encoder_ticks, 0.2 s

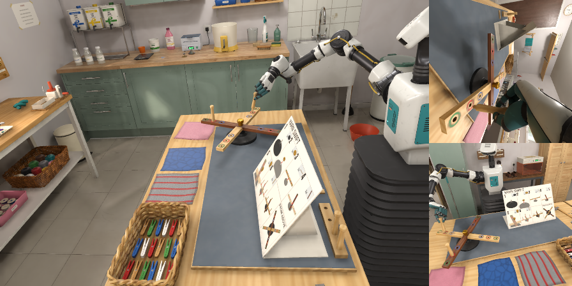R joints -36 123 77 25 51 9, 594 -425 176, 75 4 -66, -4 100 1, 3, tips 15 33 124, 17 57 126, 7 45 63, -10 43 56, -22 42 50. Torso joints 277. Base. Camera 564 1014 770, 16 -84 -51, -99 -13 -10
1643,3442,2927,2328,2623,2152,3,15,33,124,17,57,126,7,45,63,-10,43,56,-22,42,50,277,0,0,2048

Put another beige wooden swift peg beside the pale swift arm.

1630,3441,2932,2341,2617,2132,0,17,44,120,18,44,121,7,45,63,-10,43,56,-21,42,50,277,0,0,2048
